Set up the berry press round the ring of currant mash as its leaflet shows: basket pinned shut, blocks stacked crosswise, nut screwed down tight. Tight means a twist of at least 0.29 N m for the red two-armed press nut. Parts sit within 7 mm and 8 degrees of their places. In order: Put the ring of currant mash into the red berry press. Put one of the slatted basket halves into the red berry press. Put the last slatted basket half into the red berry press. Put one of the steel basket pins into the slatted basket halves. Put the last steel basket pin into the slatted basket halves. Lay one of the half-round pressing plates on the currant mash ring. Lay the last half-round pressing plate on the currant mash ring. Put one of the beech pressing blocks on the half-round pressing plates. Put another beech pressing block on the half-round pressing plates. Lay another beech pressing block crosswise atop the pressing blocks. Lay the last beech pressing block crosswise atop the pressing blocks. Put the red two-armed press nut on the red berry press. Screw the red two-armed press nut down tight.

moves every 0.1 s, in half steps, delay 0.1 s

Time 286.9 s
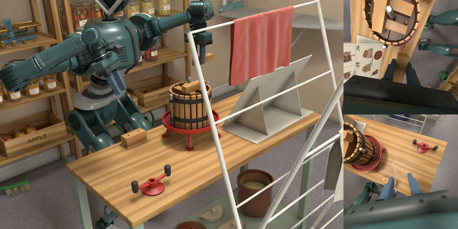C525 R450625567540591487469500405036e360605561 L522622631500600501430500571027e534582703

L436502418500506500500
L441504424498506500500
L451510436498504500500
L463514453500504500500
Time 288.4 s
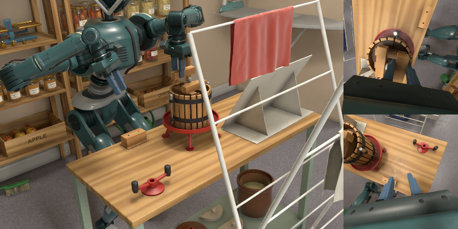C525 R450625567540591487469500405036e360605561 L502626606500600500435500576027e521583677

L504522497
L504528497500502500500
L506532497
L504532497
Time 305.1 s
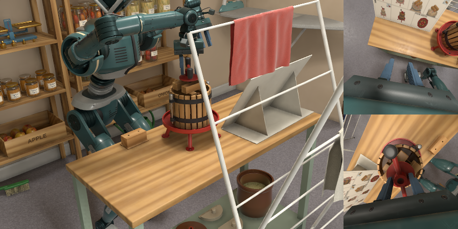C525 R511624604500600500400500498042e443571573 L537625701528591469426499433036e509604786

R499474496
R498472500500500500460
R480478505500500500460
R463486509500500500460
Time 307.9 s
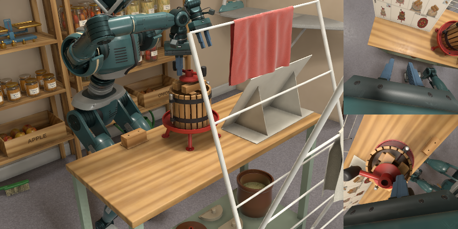C525 R502625608499600499400499498000e438569570 L537625701528591469426499433036e509604786

R571502516
R573502488
R558504455
R535504434
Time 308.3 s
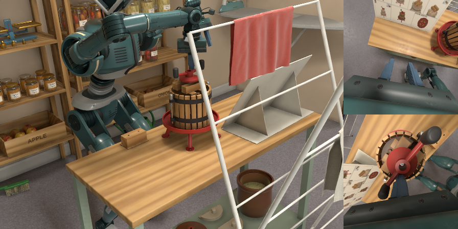C525 R516625612498600499400498498000e450571579 L537625701528591469426499433036e509604786

R501502425
R474502429
R447500451
R430500478
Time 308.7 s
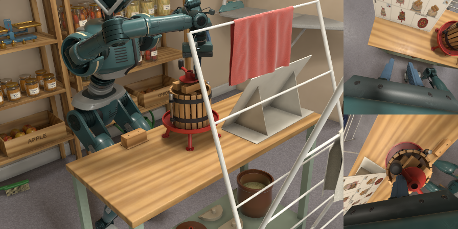C525 R518625597498600499400498498000e447574574 L537625701528591469426499433036e509604786

R426500508
R437500537
R462500562
R488500574e517480522
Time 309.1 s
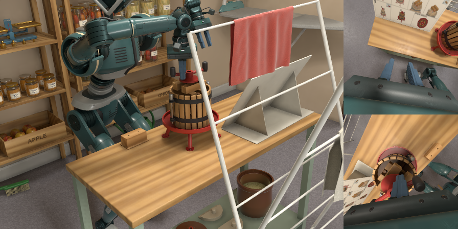C525 R503626598499600499400499498000e436572567 L537625701528591469426499433036e509604786

R520500572
R548502556
R567502529
R573502500
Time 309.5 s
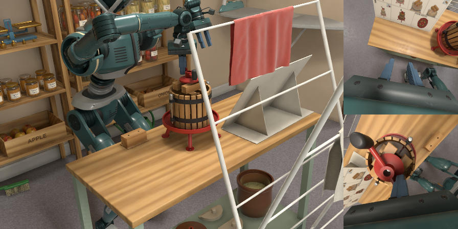C525 R507626612499600499400499498000e444570574 L537625701528591469426499433036e509604786

R566502468
R546504441
R516502425
R485502425
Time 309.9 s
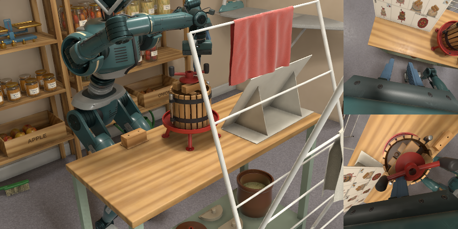C525 R520626607498600499400498498000e452573579 L537625701528591469426499433036e509604786

R455502440
R436500465
R429500496
R431500526
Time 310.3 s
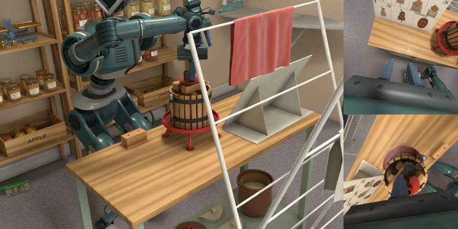C525 R512627595499600499400499498000e442574570 L537625701528591469426499433036e509604786

R451500553
R476500570
R510500573e533484534
R538502565e551488545
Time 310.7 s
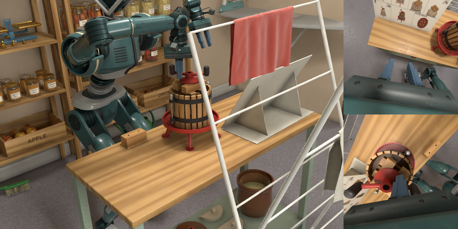C525 R502627604499600499400499499000e437571568 L537625701528591469426499433036e509604786

R560502540
R572502512
R570502478
R556502454
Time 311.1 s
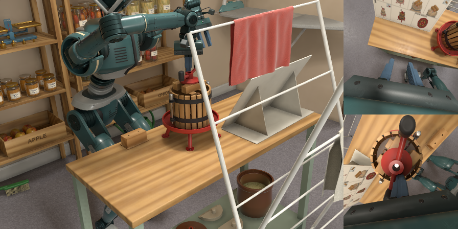C525 R513627613498600499400498498000e448571577 L537624701528591469426500433036e509604786

R532502441
R510502442
R497502454
R492500471
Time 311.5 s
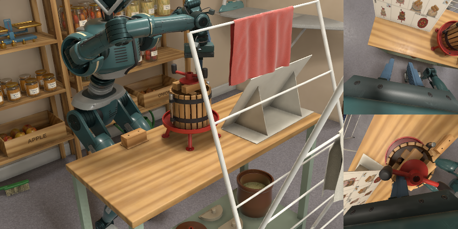C525 R521627602498600499400498498000e451574578 L537625701528591469426499433036e509604786

R491500481
R492500485
hold
hold
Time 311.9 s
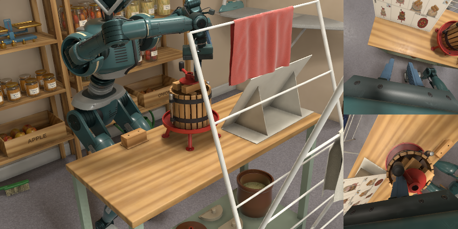C525 R519627597499600499400499498000e448575575 L537625701528591469426499433036e509604786

hold
R500500498
R495500497
R493500493
R493500491
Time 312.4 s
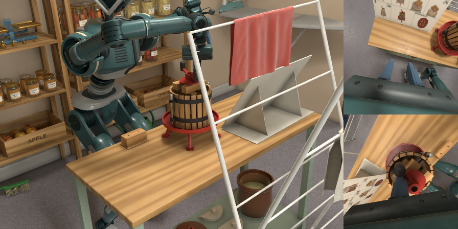C525 R518627597499600499400499498000e448575574 L537625701528591469426499433036e509604786

R491500493
R491500493
R491500493
R489500493
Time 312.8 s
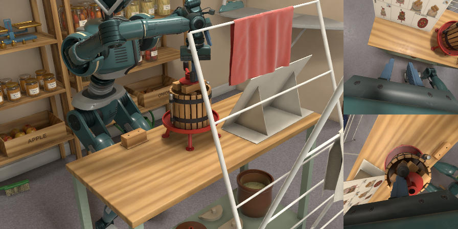C525 R517627595499600499400499498000e446574573 L537625701528591469426499433036e509604786

R489500495
R489500495
R489500495
R489502495
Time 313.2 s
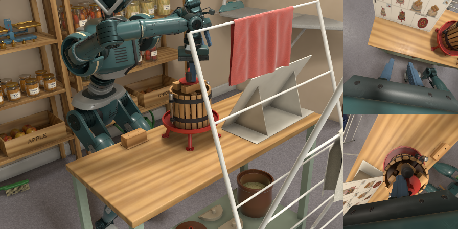C525 R515627594499600499400499498000e444574571 L537625701528591469426499433036e509604786

R488502498
R488500498
R502500500
R504500497
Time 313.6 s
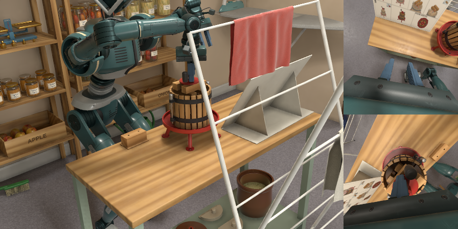C525 R513627594499600499400499498000e442574570 L537625701528591469426499433036e509604786

hold
hold
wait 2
R496500499
R492500499
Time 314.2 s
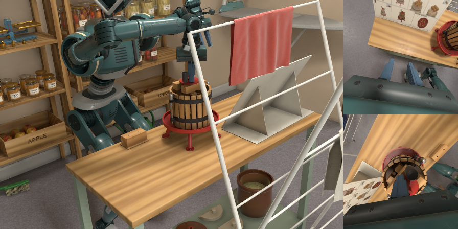C525 R513627594499600499400499498000e443574570 L537625701528591469426499433036e509604786

R488500498
R486500498
R482500499
R480500499
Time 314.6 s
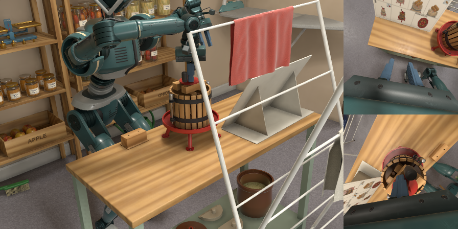C525 R512627594500600499400500499000e442574570 L537625701528591469426499433036e509604786

hold
hold
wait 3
R487500496
R492498497
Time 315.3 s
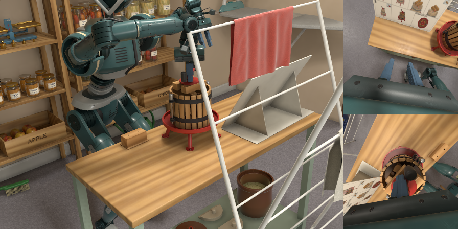C525 R512627594500600499400500499000e440574569 L538625701528591469426499433036e509604786

R498494498
R504486499
R508468499
R508454501
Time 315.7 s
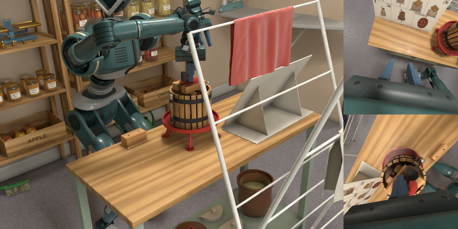C525 R513627594499600499400499499000e442574570 L537625701528591469426499433036e509604786

R504446499498496500500
R493442497498492500540
R478446489496486499540
R465456483492478499540
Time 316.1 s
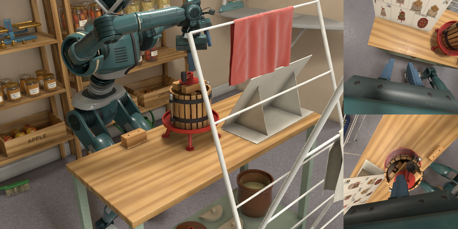C525 R513615593499600498400499496003e442570573 L537625701528591469426499433036e509604786

R450470477490472497540
R439484472490468497539
R433492469490464497500
R433496469490464497500
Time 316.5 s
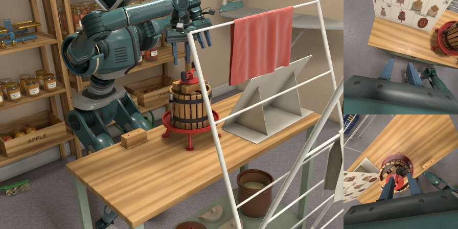C525 R503608589502600491403500476039e432567568 L537625701528591469426499433036e509604786

R433500469489464495500
R431500469489464495500
R431500469489466493500
R433500471491466493500e416522476
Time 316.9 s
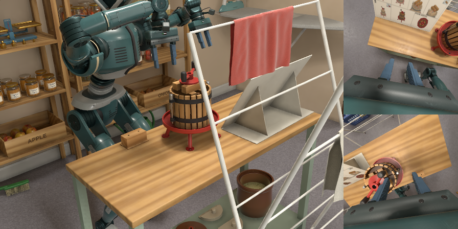C525 R488608582509598484413500450060e416569561 L537625701528591469426499433036e509604786

R433504471491464493500e412528478
R433508471491464493500
R433512471493466493500
R433516471493466493500
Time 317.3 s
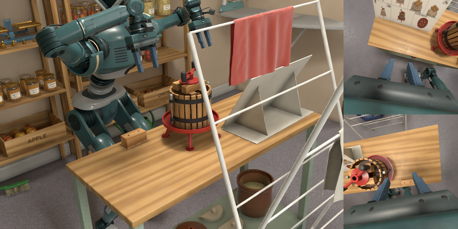C525 R473609576520596481430500429060e397576556 L537625701528591469426499433036e509604786

R436518473495466491500
R438518475495466491500
R442516478495468491500
R451514481497474492500
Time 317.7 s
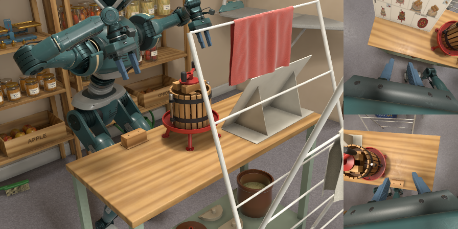C525 R458613570531593482451500413060e377591555 L537625701528591469426499433036e509604786

R466510487497482494500
R479506491498488498500
R489502495500494500500
hold
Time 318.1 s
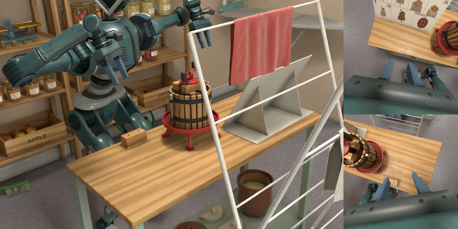C525 R450615567538591485465500406060e365600558 L537625701528591469426499433036e509604786

R500500500500500500500
hold
hold
hold
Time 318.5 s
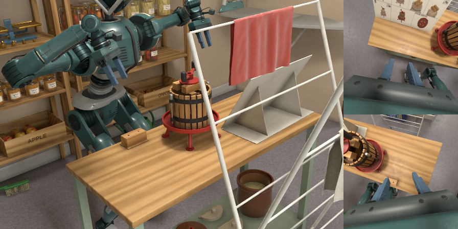C525 R450615567539591486466500406060e365601558 L537625701528591469426499433036e509604786

hold
hold
hold
hold
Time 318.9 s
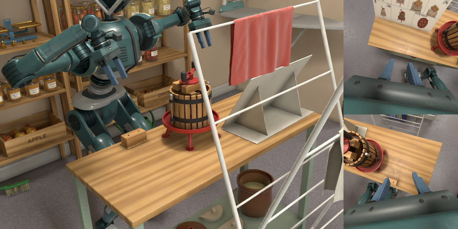C525 R450615567538591486466500406060e365601558 L537625701528591469426499433036e509604786

done
